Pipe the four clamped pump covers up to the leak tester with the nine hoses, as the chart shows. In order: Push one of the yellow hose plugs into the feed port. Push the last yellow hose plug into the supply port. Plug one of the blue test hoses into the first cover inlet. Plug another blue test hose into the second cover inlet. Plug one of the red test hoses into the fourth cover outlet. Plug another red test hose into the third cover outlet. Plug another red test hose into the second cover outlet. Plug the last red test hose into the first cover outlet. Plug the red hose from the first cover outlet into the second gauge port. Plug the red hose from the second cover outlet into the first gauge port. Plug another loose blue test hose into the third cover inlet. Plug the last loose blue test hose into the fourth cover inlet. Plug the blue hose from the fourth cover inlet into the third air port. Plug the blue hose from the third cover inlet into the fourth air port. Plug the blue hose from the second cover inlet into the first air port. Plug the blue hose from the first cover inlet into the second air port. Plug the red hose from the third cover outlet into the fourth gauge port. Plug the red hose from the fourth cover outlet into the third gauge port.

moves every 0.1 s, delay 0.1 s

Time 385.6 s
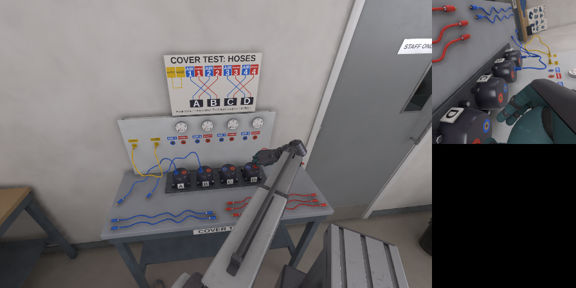C535 R559670449493581559401500488028t520526622i520568623m504570622r487570619l473574608e576627404 E436535

R493492482492515506500t498502500
R486495478489519508500t500504499i500496499
R478501476486522511500t501517494i502483496m500498496r500499496
R473507475484523513500t500502500i500499500m500499499r499500500
R471509474484523514500t500510497i501491498m500499497r500499498l502499497
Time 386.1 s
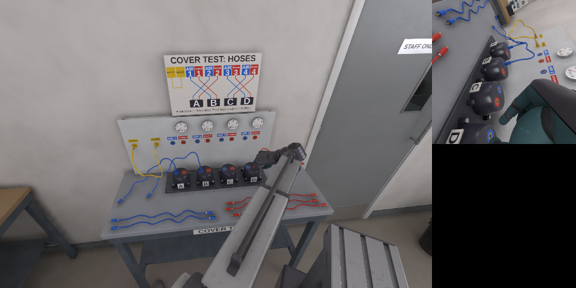C535 R554669439498589546402488518003t516533621i516564622m506537587r491531578l481533571e570625394 E436535

R471509474484523514500t502515493i503484494m500498496r500499496l502499496
R471510474484523515500t499492502i499505501m500500501r500500501l501500500
R472510474484523516500
R472510475484522516500m500501503
R473510476484522516500
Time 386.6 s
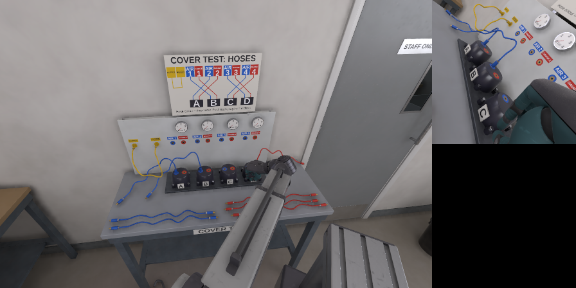C535 R541674426488597523421477557000t516539619i517557621m506535585r491531576l481532569e556630379 E436535

R476512478484522516500
R481515481484521515500
R488520489484520515500
R495525495485518514500
R500527500486517513500
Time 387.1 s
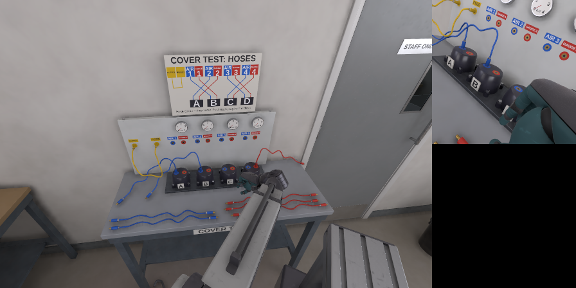C535 R528682414463593502461482590008t515528622i515566623m506536587r491531578l482532570e548637368 E436535

R501525501487515511500
R501519500490512509500
R500513500493509506500
R499507500
R499502500499501500500
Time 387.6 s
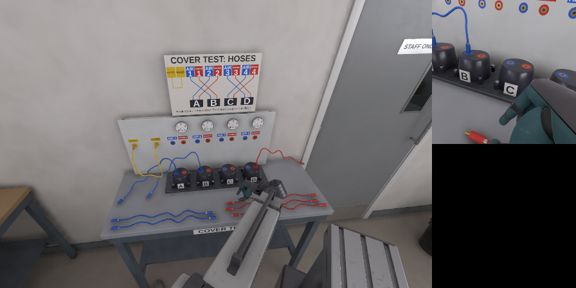C535 R528693414445583496487497599008t515528622i515566623m506536587r491531578l482532570e549648368 E436535

hold
hold
R493506500500501500500
R487513500
R483517500500501499500
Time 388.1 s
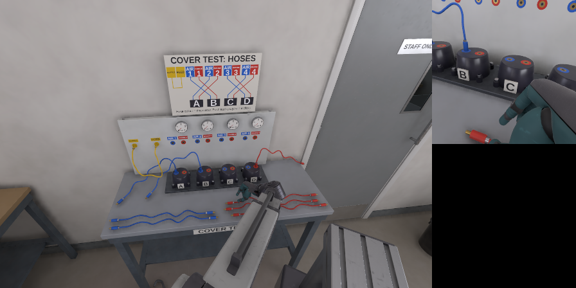C535 R526695414444583496489498599008t515528622i515566623m506536587r491531578l482532570e548649368 E436535

R483518500500502498500
R485517500
R490514500
R493512500
R495510500
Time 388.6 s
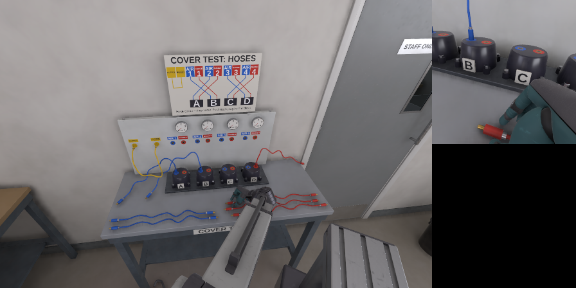C535 R520704414446584497491498600008t515528622i515566623m506536587r491531578l482532570e541656367 E436535

R497506499
hold
Rt497498501
R497503501t496497501
Rt496498501i500498500
R498502500501500501500t497502501i501495499
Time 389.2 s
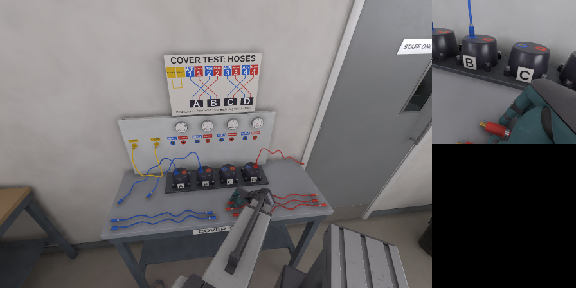C535 R519706414446584496491498600006t518531621i515566623m506536587r491531578l482532570e541657368 E436535

R499501500501500502500
R499501500t497502501
Rt497504500i499502500
Rt497504500i499504501
R499503500t497504500
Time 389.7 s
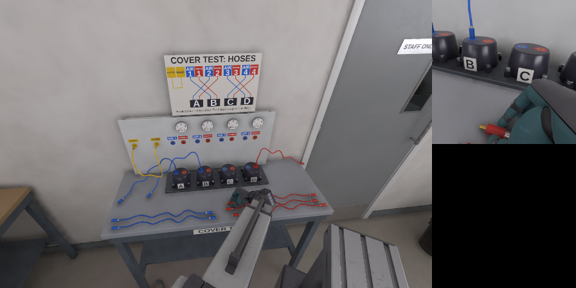C535 R519705414444583497491498600001t518533622i516562622m506536587r491531578l482532570e541658367 E436535

Rt497504500
R499503501t497504500i500498500
Rt497504500i501496500
R498503501t496504500i501495500
Rt496502500i501495499
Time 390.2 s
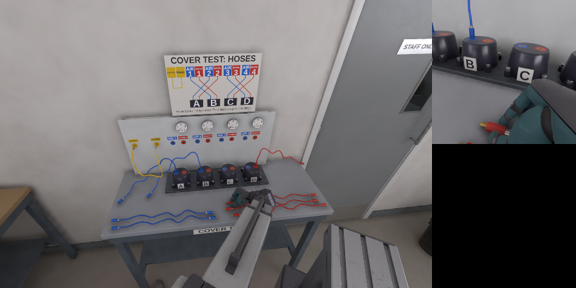C535 R519705414444583497491498600000t519537622i516564622m506536587r491531578l482532570e541658367 E436535

Rt497511495i501488497m500500498r500500498l501500499
Rt499522489i504476492m500498496r501499496l501499496
Rt501532481i506467486m500498496l502499496
Rm500498496r500499496l503497499
Rt501529483l503498500
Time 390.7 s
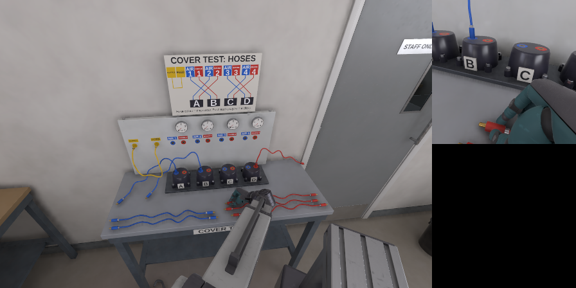C535 R519706414444583497491498600000t520540621i520561622m506535584r492530575l482532567e541658367 E436535

Rl502498501
Rl502499503
Rt501527485
Rl502500504
hold
hold
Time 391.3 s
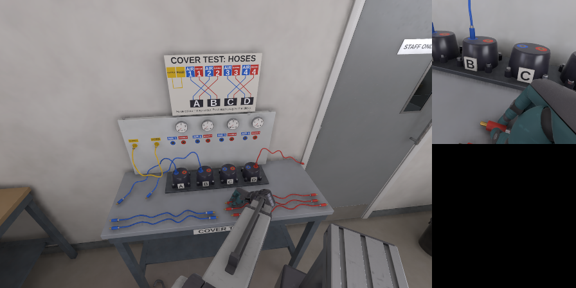C535 R519706414444583497491497600000t519541621i516562622m506534581r492530576l484528569e541658367 E436535

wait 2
R500497500
R500491500
R499486500
R499485500
R499489500
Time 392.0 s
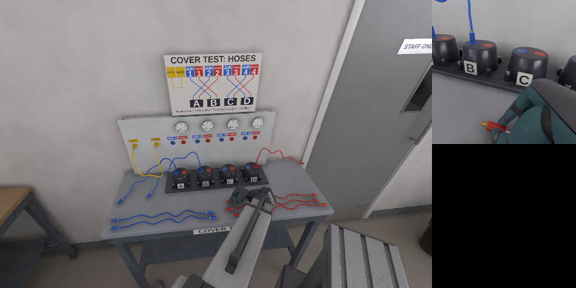C535 R519702414444583497491497600000t519541621i516562622m506534581r492530576l484528569e541656367 E436535

hold
hold
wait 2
R499489502501498499500
R499479504503496497500
R499475508508493494500
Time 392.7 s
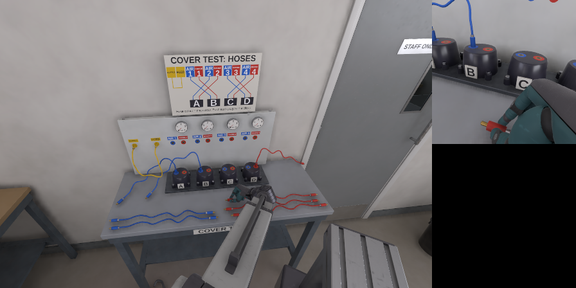C535 R519700414444583497491497600000t519541621i516562622m506534581r492530576l484528569e541652367 E436535

R499477511512489491500
R499479513514486489500
R500481514515485488500
R500482514515486488500
R499481514515486488500
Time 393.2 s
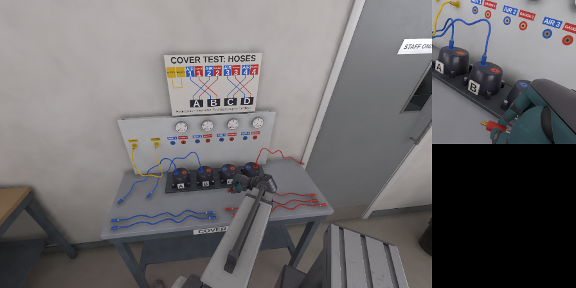C535 R519687420459591505468481593000t519541621i516562622m506534581r492530576l484528569e541643371 E436535

R499482514515486488500
R499482514515486488500
R499482514515486488500
R500481514516487487500
R500482514516487487500
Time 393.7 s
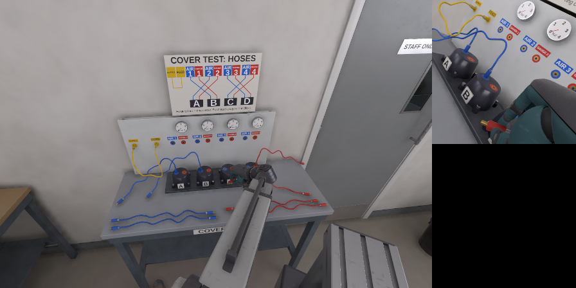C535 R520678428477595523440468574000t519541621i516562622m506534581r492530576l484528569e541636376 E436535

R500482514516487487500
R500485516515486487500
R500488518515486488500
R500491521515486488500
R500494523515486487500
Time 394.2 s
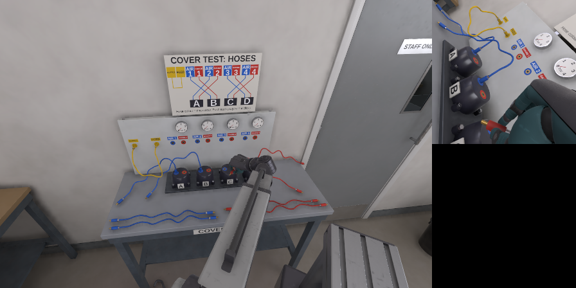C535 R522669437490589545418468546000t520541621i516562622m506534581r492530576l484528569e541630382 E436535

R501496525515486487500
R501496525515487488500
R501497524515487488500
R501498523515487488500
R500502519513489489500
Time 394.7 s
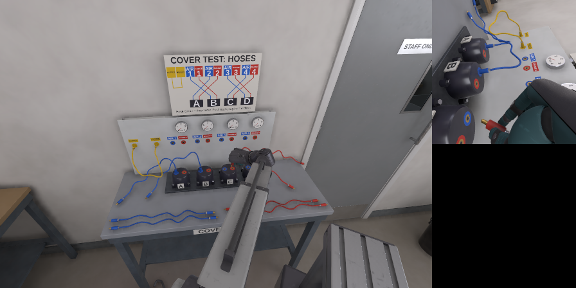C535 R523666451495575566403480516000t521540621i516561622m506534581r492530576l484528569e543630393 E436535

R499507513511490491500
R498513509509491492500
R499516507508491493500
R498516506507492494500
R499513505506494495500
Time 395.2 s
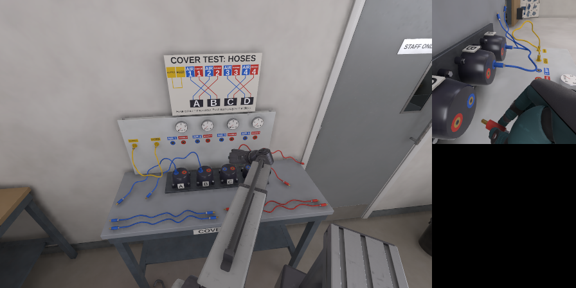C535 R523671458493562578400495495000t521540621i516561622m506534581r492530576l484528569e545635400 E436535

hold
R498502500501499499500
hold
hold
hold
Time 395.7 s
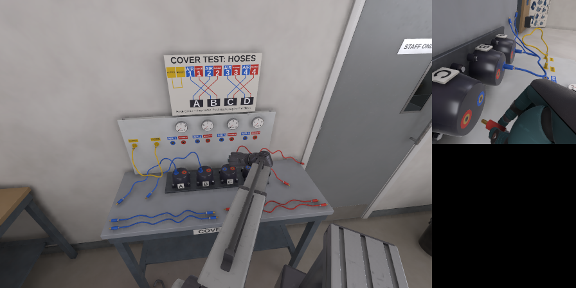C535 R523674460491557581401500489000t521540621i516561622m506534581r492530576l484528569e545639401 E436535

hold
R499499500
hold
hold
hold
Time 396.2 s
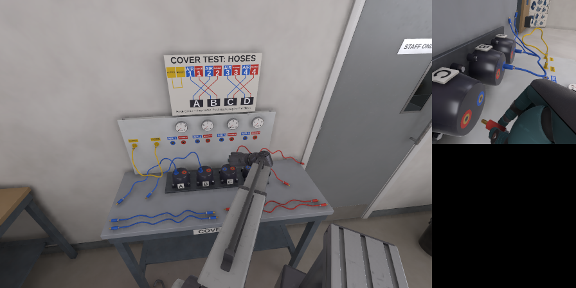C535 R523674460491557581401500489000t521540621i516561622m506534581r492530576l484528569e545639401 E436535

hold
hold
hold
hold
hold
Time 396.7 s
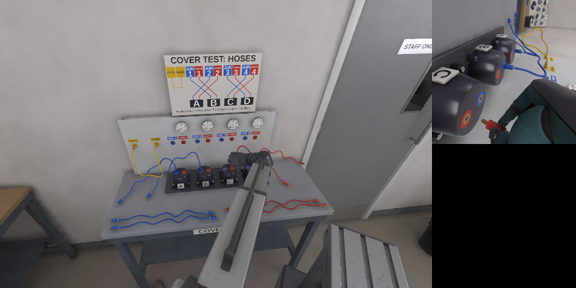C535 R523674460491557581401500489000t521540621i516561622m506534581r492530576l484528569e545639401 E436535

hold
R499500499500500497500
R499501499501500494500
R498501499501500493500
R498501500501500494500
R498501500501500494500
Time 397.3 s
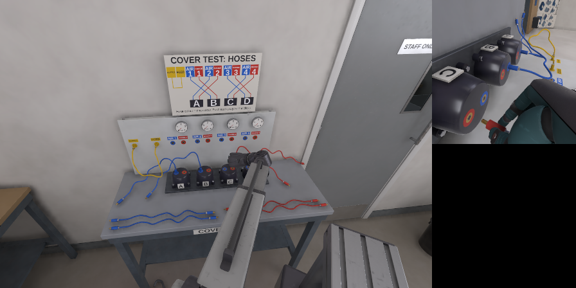C535 R523675460495557582401507489000t521540621i516561622m506534581r492530576l484528569e543638401 E436535

R499501499501500493500
R499500499500500493500
R498500499500500494500
hold
hold
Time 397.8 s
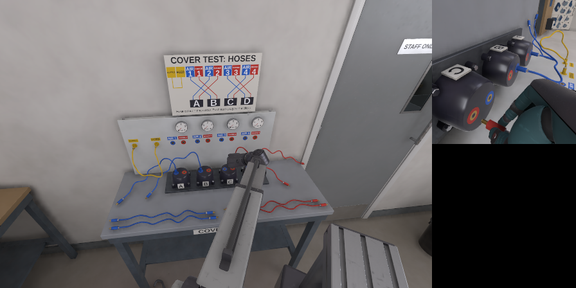C535 R523675459501557582402517489000t521540621i516561622m506534581r492530576l484528569e540636400 E436535

hold
hold
hold
hold
hold
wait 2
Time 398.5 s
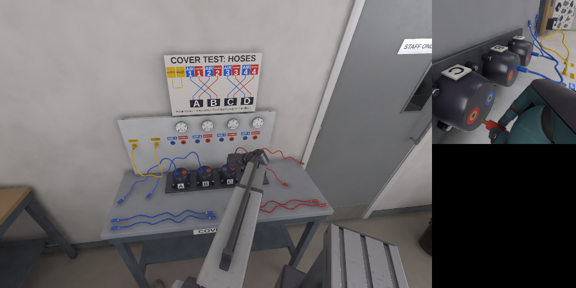C535 R523675459501557582402518489000t521540621i516561622m506534581r492530576l484528569e540636400 E436535

R499504500499500499500
R498509501498500498500
R498511501498500498500
R498509500498500499500
R499507500
R499505500
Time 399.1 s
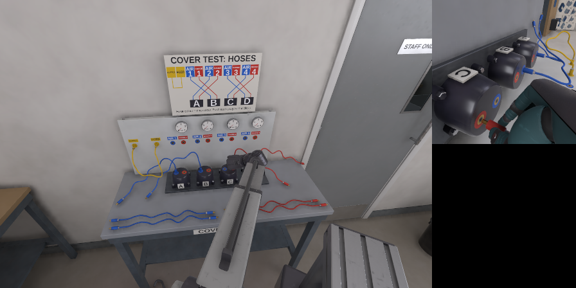C535 R523679460502559581403519489000t521540621i516561622m506534581r492530576l484528569e539638401 E436535

R499502500500500499500
hold
R499501500
hold
hold
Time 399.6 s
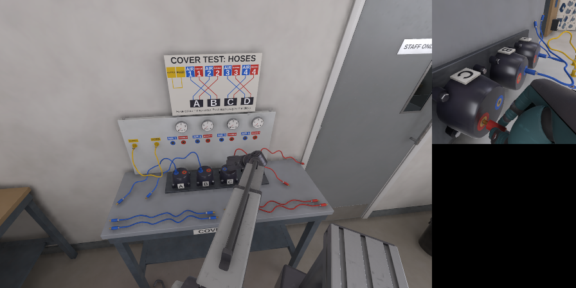C535 R523681460503559581403520488000t521540621i516561622m506534581r492530576l484528569e539639401 E436535

hold
hold
R500502500
R500504500
R500505501
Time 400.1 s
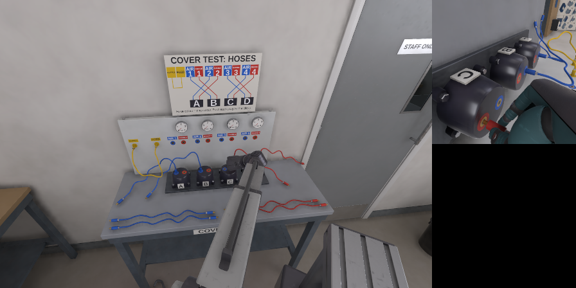C535 R523681460503559581403520488000t521540621i516561622m506534581r492530576l484528569e539639401 E436535

R500505501
R500506501
R500506501
hold
R500504501
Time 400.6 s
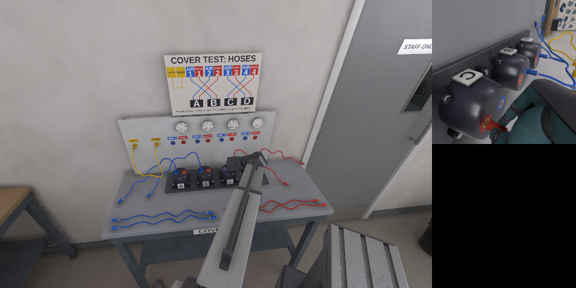C535 R523682460502559581403520488000t520541621i516561622m506534581r492530576l484528569e539640402 E436535

hold
hold
hold
hold
hold
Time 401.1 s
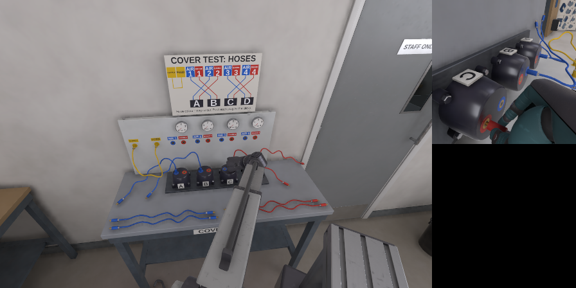C535 R523682460502559581403520489000t520541621i516561622m506534581r492530576l484528569e539640402 E436535

hold
Rt500517492i503480494r500500498l500500502
R500503502t500503499i501497499r500500499l500500501
R500502502t500499500i500501500r500499500l501500500
R500501501r500500501l500500499
Rt501500499r499500500
R499499500t501499499i500501500r500500499
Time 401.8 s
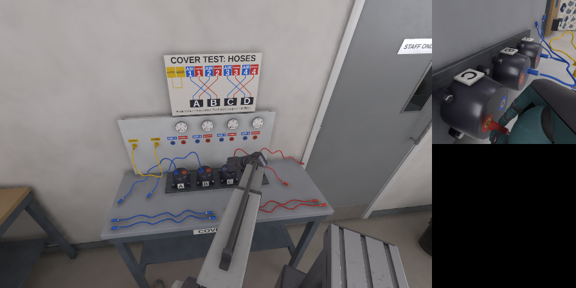C535 R523682460503559581403520488000t519538621i516563622m506534581r492530576l483527569e539640401 E436535

R499498497t500497500i499503501
R500497494t498490501i499507501m500501502r500500501l501502501
R500495488t496490501i499505501m500501503l500503503
R501493484t497493501i500502500r500501502l500503501
R501493482t497497500i500499500m500501503
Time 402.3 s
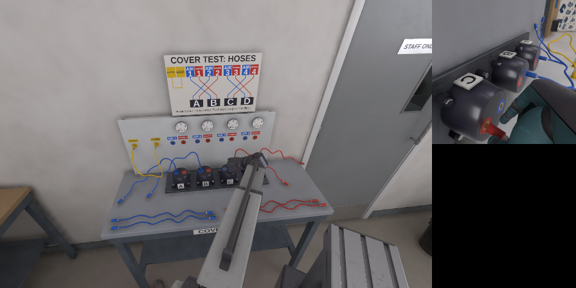C535 R523681456503559581403520488008t517529622i515569623m506535583r491531577l482529570e539639399 E436535

R501494484i500498500m500501503l501501500
R500497490t499500500m500501502l501501500
R499499496l500501500
hold
Rl500501500
Rt506499500i504501500m499496504r500497505l502498504
